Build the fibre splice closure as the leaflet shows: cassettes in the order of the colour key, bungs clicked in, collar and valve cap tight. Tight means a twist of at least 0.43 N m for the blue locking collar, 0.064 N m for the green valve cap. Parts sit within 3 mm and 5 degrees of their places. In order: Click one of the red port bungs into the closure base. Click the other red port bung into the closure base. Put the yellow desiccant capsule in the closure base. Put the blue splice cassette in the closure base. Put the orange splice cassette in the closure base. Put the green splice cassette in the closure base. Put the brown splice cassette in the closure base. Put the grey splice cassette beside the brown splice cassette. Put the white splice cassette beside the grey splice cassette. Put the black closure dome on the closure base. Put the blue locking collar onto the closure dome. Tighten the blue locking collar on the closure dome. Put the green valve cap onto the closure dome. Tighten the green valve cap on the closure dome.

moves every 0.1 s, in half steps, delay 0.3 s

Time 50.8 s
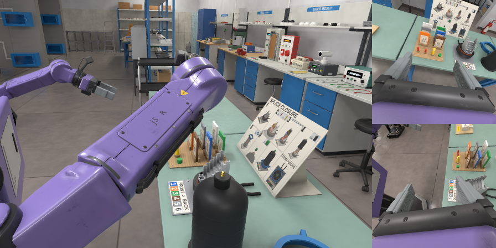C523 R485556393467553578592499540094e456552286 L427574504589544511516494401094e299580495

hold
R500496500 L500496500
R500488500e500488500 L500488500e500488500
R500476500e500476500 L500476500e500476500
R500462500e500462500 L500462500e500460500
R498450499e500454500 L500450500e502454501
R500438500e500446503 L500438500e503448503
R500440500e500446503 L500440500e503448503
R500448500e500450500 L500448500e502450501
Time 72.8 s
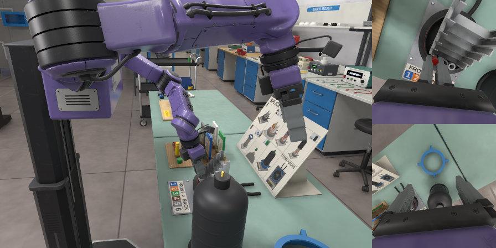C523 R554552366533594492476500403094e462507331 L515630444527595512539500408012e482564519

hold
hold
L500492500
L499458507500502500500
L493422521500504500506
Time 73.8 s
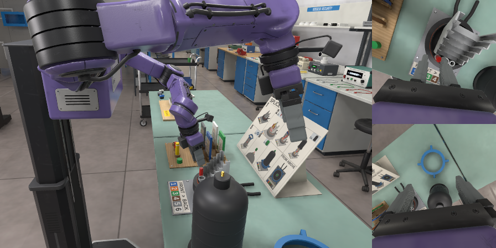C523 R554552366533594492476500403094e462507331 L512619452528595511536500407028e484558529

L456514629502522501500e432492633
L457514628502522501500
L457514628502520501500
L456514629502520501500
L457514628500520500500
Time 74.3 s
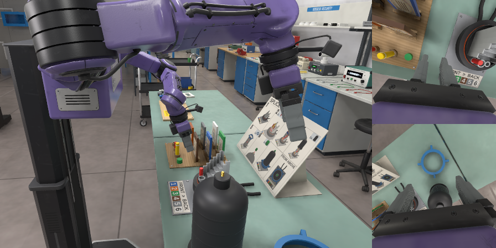C523 R554552366533594492476500403094e462507331 L504621476529595507523500403028e476557552

L457514628500520500500
L457518625500518500500
L460534617502520501500
L464550603502520501500
L477544569502516501500
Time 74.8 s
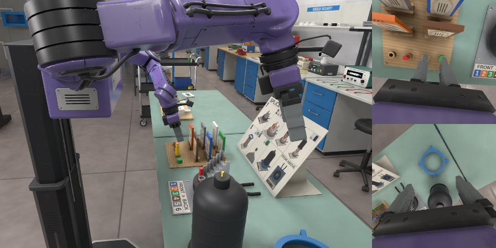C523 R554552366533594492476500403094e462507331 L495624504530595502507500400028e455549577

L486524535
L497508510500502500500
hold
hold
L500522500
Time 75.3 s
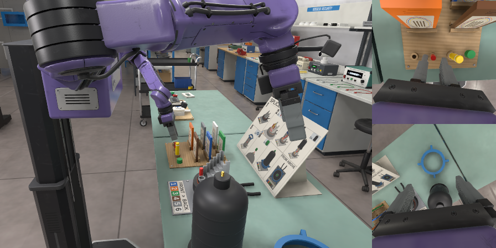C523 R554552366533594492476500403094e462507331 L489631521530596499496500400028e436542587

L500546500e508524494
L500560500
L500554500
L501534498
L500516500
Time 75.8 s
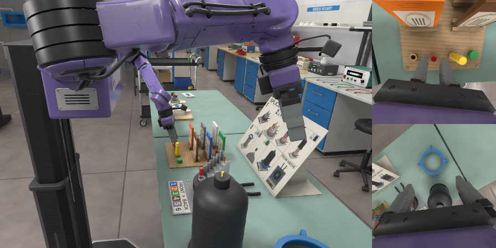C523 R554552366533594492476500403094e462507331 L489636521530596499496500400028e436544586

hold
L497502500500500500472
hold
L500500500
hold
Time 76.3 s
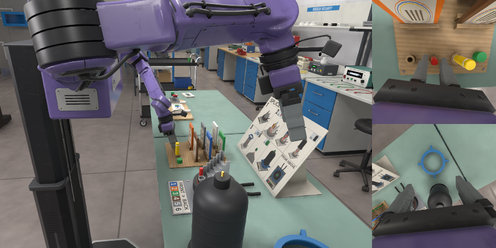C523 R554552366533594492476500403094e462507331 L490642521530595499496500400028e438547585

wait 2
L500474500
L501446498
L511414486
L524402471
L543408442500502500500
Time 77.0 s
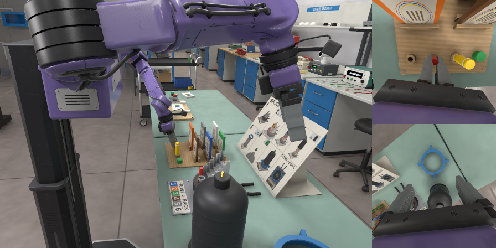C523 R554552366533594492476500403094e462507331 L490640521530596499496500400012e438547585

L553428417500504500500e579514470
L554452394
L545470379500504500500
L536480372
L530486369498504499500
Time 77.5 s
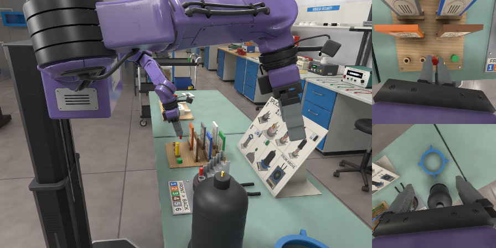C523 R554552366533594492476500403094e462507331 L498621508530596499495500400012e448545582

L527490367
L527490367498504499500e589528389
L527490367500504500500
L527490370
L527490370500504500500
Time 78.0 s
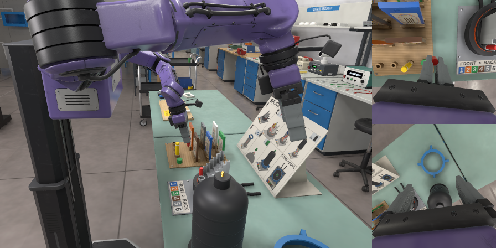C523 R554552366533594492476500403094e462507331 L505618480530595498493500400012e472551562

L526490368
L527490367498504499500
L527492370
L527504385498504499500
L526522405
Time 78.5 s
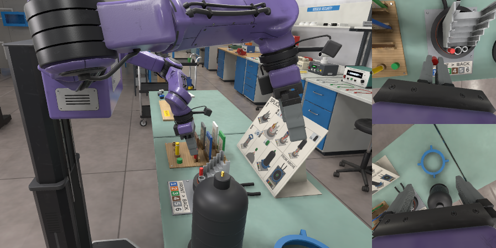C523 R554552366533594492476500403094e462507331 L510616454529596498490501400012e483553541

L523546441
L519560471
L512550495e483534489
Le489522501
hold
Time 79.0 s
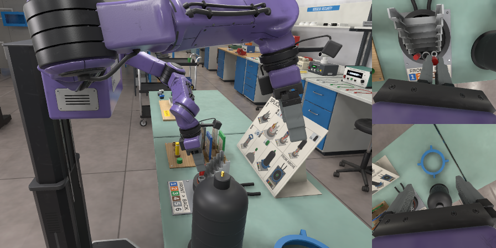C523 R554552366533594492476500403094e462507331 L515620433529596498489501401012e486555517

hold
hold
L499506502
L500510503
L500516503
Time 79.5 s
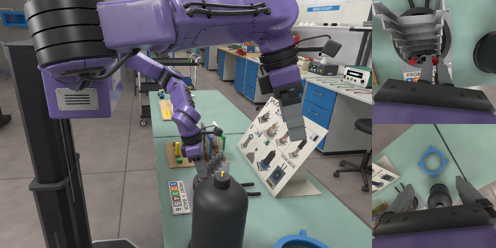C523 R554552366533594492476500403094e462507331 L516625433530595497489500401012e484559516

L499520502
L500522500
L500524500
L500530500
L500532500
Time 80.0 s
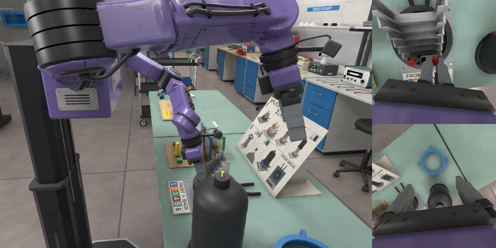C523 R554552366533594492476500403094e462507331 L516628433530595497489500401012e484561515

hold
L500522500
L500508500
L500500500
L499498502
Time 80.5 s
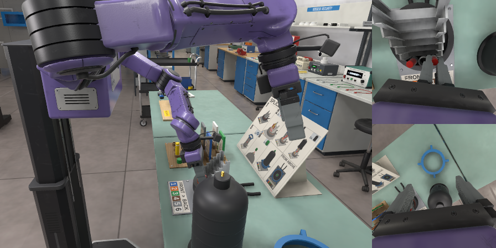C523 R554552367533594492476500403094e462507331 L516630433531595497489500401012e483562515

hold
hold
hold
hold
L500498500500500500510
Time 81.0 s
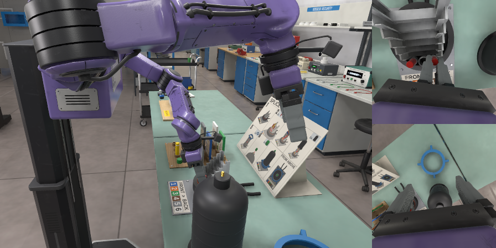C523 R554552366533594492476500403094e462507331 L516630433530595497489500401012e483562515

hold
hold
hold
L499492502
L498458506
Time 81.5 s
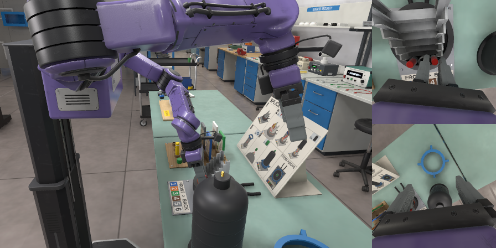C523 R554552366533594492476500403094e462507331 L516630433530595497489500401022e483561515

L494424516499500502510
L485426550500498500500
L473454584500496500500
L464486610502494501500
L462500622
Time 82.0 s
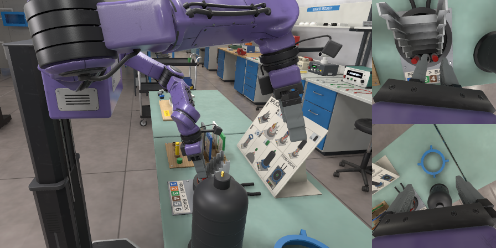C523 R554552366533594492476500403094e462507331 L516622434530595496489500401032e485559517

L461506623502494501500e467498618
L459506625500494500500e457496618
L458508623502494501500e449494616
L458506623502494501500e441488612
L459506622502494501500
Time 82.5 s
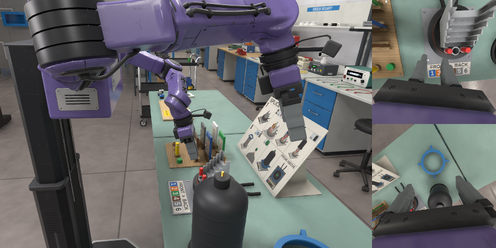C523 R554552366533594492476500403094e462507331 L508619460530595497492499400032e481555544

L461506623500494500500
L461508623500494500500
L461510623
L459518619502494501500
L462526612502494501500
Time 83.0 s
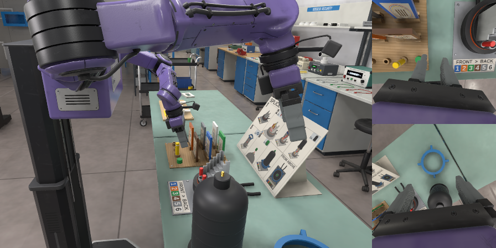C523 R554552366533594492476500403094e462507331 L500620483530595498496499400032e470552563

L473522576
L488512539
hold
hold
hold
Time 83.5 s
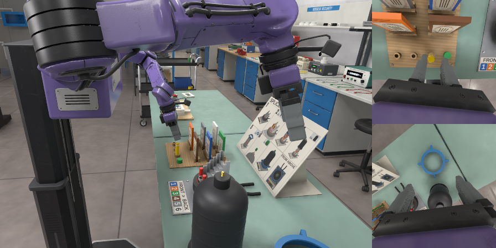C523 R554552366533594492476500403094e462507331 L493624506530595499500499400032e449546582

L498524499
L497546500e500526490
L497560500
L502554501
L502536501501500498500
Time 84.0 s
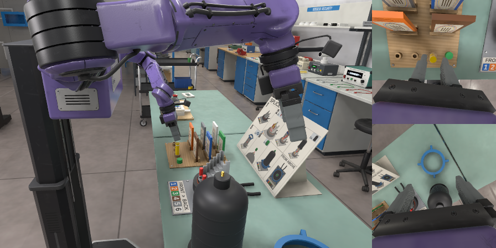C523 R554552366533594492476500403094e462507331 L493626506530595500500500400032e449546581

L500518500
hold
L498500499500500500468
hold
hold
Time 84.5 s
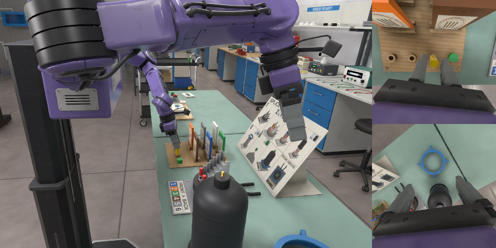C523 R554552366533594492476500403094e462507331 L493635506530595500500501400032e449551579

hold
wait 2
L500472500
L501444498
L514412486500498500500
L528400469500496500500
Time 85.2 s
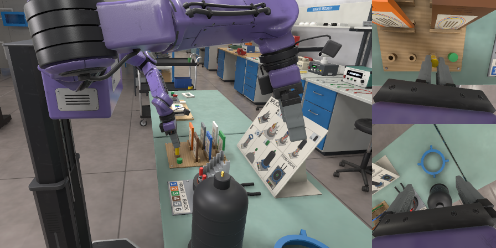C523 R554552366533594492476500403094e462507331 L492634506530595500500500400016e449551579

L547408440500494500500
L557426412500494500500
L555450390500494500500e610512414
L546464375500492500500e609518396
L534476367500492500500e600520385
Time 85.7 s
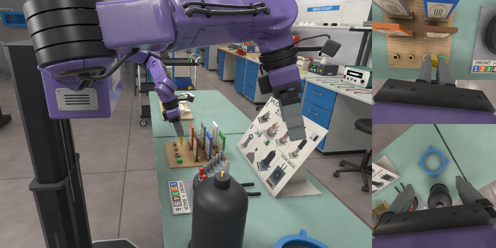C523 R554552366533594492476500403094e462507331 L499615498530595501503500400016e459546576

L530480364500492500500e590516375
L528482365498492499500
L528482365498492499500
L528484365498492499500
L527486367498494499500
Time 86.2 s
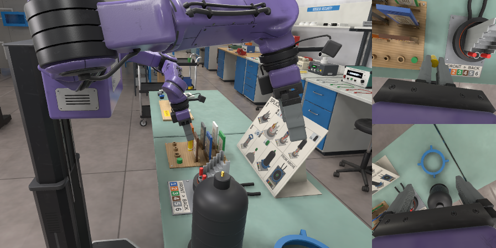C523 R554552366533594492476500403094e462507331 L507609470530595503508501400016e480549551

L528496378498494499500
L526514397498494499500
L523540434
L518560468
L514552493
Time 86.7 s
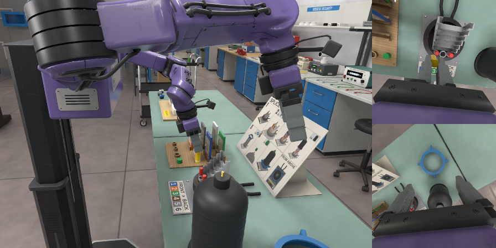C523 R554552366533594492476500403094e462507331 L513608442529595505514501401016e488549523

hold
hold
hold
hold
L500504503
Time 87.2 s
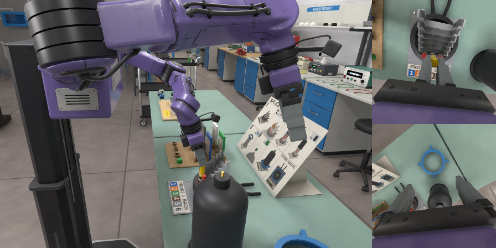C523 R554552366533594492476500403094e462507331 L516616438530595505515500401016e487554518

L500508503
L500516503
L500518503
L499516502
hold
